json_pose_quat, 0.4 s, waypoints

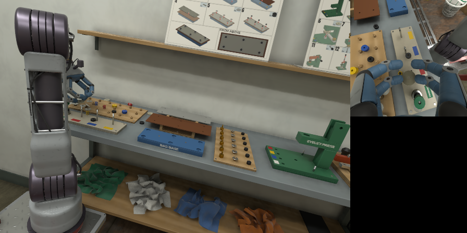R 549 75 76, -15 -59 -80, -97 24 1, 14, tips 18 -18 129, 18 12 128, -18 20 131, -18 -20 131. Base. Camera -172 -417 379, 92 14 -36, 21 -97 15
{"arm": {"position": [0.549, 0.075, 0.076], "rotation": [0.254, 0.585, -0.745, 0.195], "gripper": 0.014, "thumb": [0.018, -0.018, 0.129], "index": [0.018, 0.012, 0.128], "middle": [-0.018, 0.020, 0.131], "ring": [-0.018, -0.020, 0.131]}, "base": [0.000, 0.000, 0.000]}

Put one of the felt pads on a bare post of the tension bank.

{"arm": {"position": [0.535, -0.033, 0.086], "rotation": [0.281, 0.458, -0.830, 0.149], "middle": [-0.018, 0.013, 0.128], "ring": [-0.018, -0.013, 0.128]}}
